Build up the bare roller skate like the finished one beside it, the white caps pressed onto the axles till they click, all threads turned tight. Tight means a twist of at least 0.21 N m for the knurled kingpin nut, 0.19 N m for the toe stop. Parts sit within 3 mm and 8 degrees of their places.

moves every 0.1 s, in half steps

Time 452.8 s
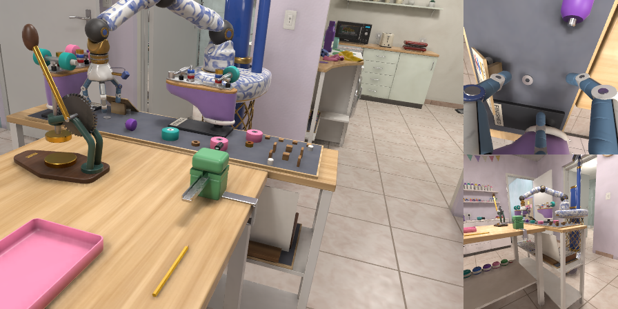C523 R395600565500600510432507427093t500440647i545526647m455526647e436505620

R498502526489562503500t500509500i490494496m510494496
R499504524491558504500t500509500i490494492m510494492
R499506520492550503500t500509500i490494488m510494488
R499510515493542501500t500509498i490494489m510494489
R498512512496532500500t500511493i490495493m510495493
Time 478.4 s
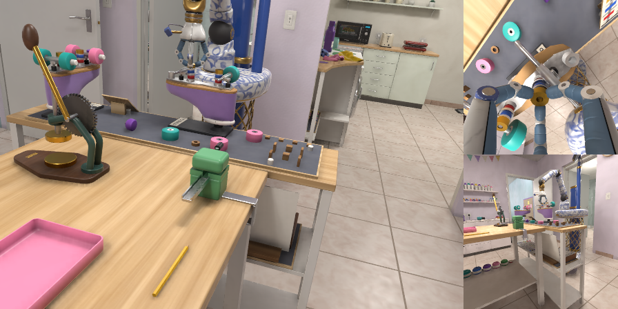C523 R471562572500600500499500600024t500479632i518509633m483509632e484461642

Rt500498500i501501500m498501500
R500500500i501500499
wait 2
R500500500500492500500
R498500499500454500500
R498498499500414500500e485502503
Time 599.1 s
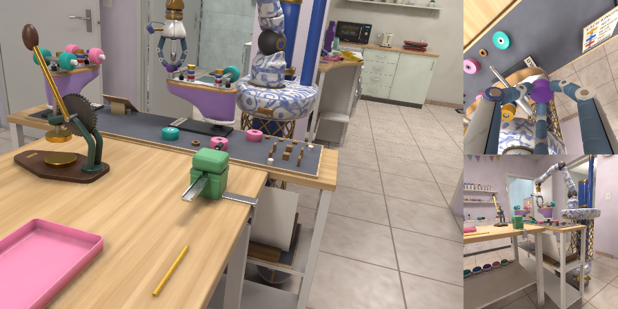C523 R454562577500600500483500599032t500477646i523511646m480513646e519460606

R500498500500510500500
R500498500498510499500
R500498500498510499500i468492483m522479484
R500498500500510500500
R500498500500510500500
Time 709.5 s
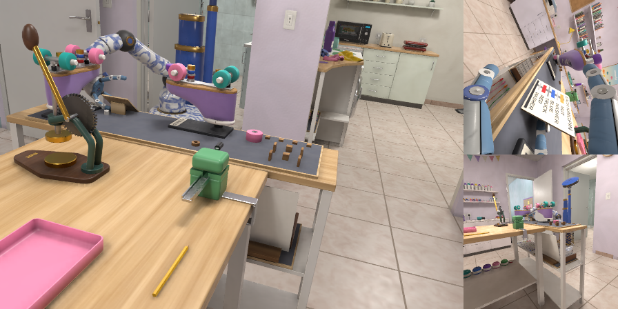C523 R396607612595523477495442419142t500418647i571541647m435537647e383560684

R502500528502488506500
R500500528504490506500
R494500526504498512500
R490500524502504520500
R490500524500508522500
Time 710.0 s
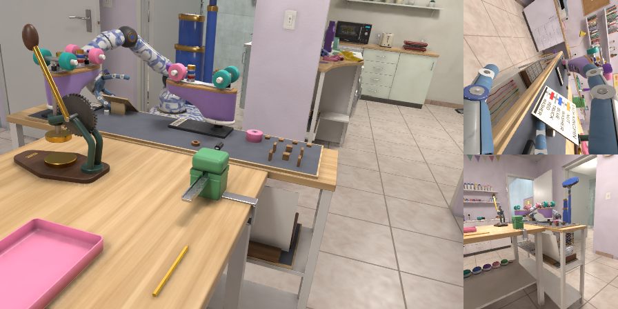C523 R395607620592534482504444418142t500418647i571541647m435537647e386554688

R492496526498508520500
R494492528500506514500
R494488526500504508500
R496482522500504504500
R500478520500502504500
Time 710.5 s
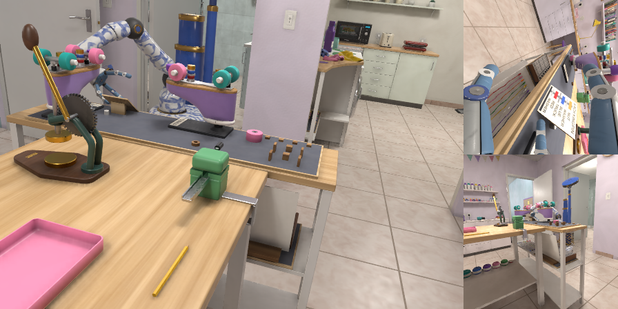C523 R393605627587544476506443418142t500418647i571541647m435538647e391546695

R502476518500502504500
R500474516500502504500
R500476516500502502500
R502480514500502502500
R502488508500502502500
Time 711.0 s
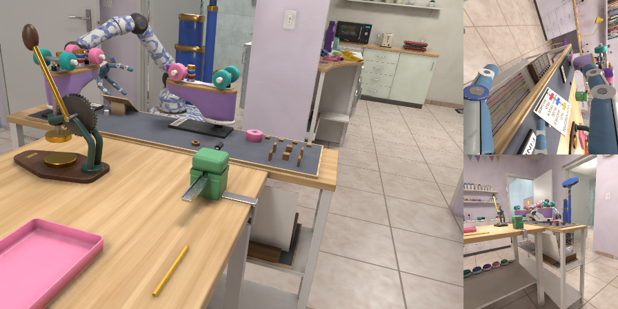C523 R393599631584547474506443418142t500418647i571541647m435538647e395541700

hold
hold
R522490504502494506500t500503500i497499500m502498500
R548480507506486514500t500509500i492496500m507496500
R572474507512476524500t500512500i490495499m510494500
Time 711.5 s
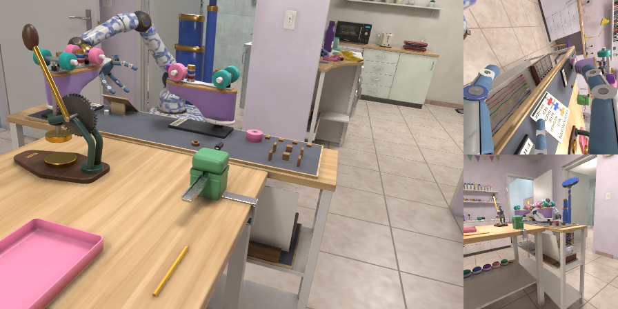C523 R398596632583552478513445417136t500422647i568539647m438536647e400538701

R584474507516468532500t500511500i491495499m510494500
R588476503515460538500t500509500i491495499m510494500
R586484497515456540500t500506500i490494500m511494500
R582496489515454542500t500505500i490494500m511494500
R576504485511454544500t500506500i489494500m509495500
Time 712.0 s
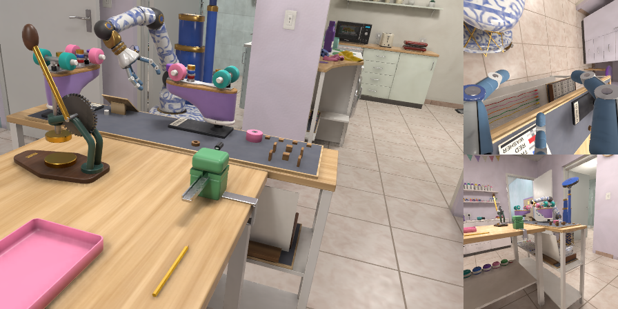C523 R420592633559579516559471425103t500436647i553530647m453527647e414534698

R572508481507452542500t500508500i490494500m504498500
R570510481505452542500t500509500i496498500m503498500
R566514481501452542500t500509500i496498500
R566514483497450540500t500509500i496498500
R564512483495450538500t500499500i495497500m505498500
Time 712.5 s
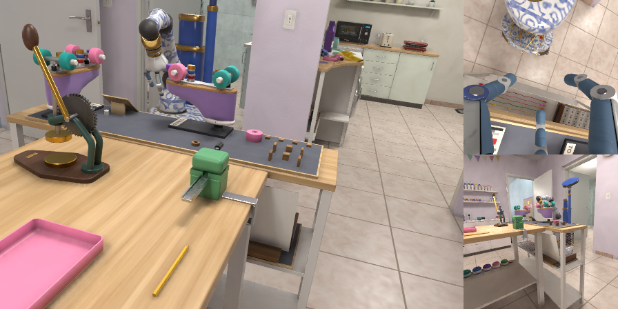C523 R438596629510593535592505461084t500448647i544525647m459524647e427537687

R562510483491450538500t500506499i486492498m512493498
R562510485489448536500t500503500i499499500m499500500
R562510485488446534500t500509499i493496499m505497499
R560510485484446534500t500501500i506503501m493504501
R560510487482448532500
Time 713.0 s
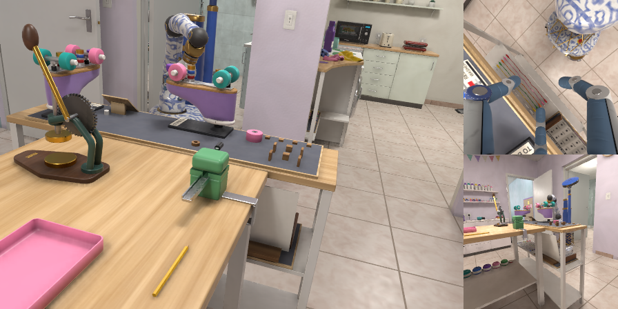C523 R454599623463591518593536508069t500455646i536521646m464521646e442538685

R560508489482446528500
R562508487480444526500
R564508489478444524500
R564508489476444522500
R566506487476446518500
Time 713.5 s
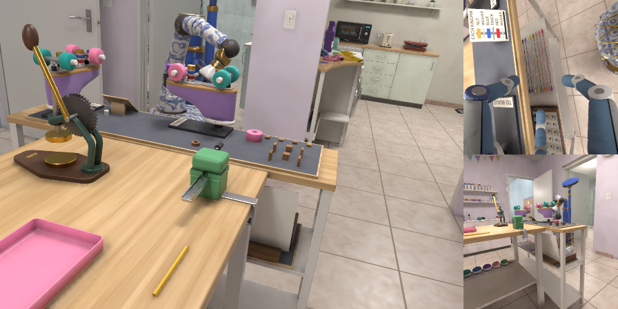C523 R471601618443578474566562542078t500453646i541523647m459524647e451536692

R568506487476446516500
R568508487480452514500
R564506487482458510500
R554504489486468508500
R542502491490478504500
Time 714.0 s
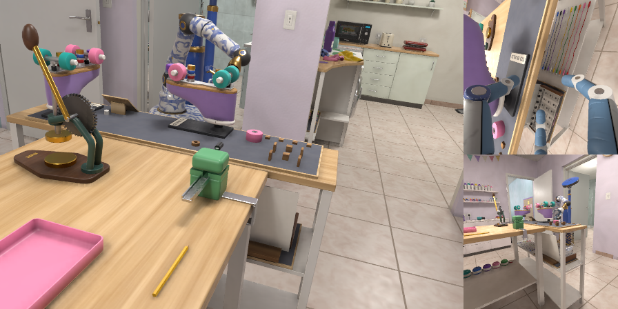C523 R490602614453563438537577551078t500453646i541523647m459524647e456535696

R524502494494488502500
hold
R500500500
hold
hold
R498494500
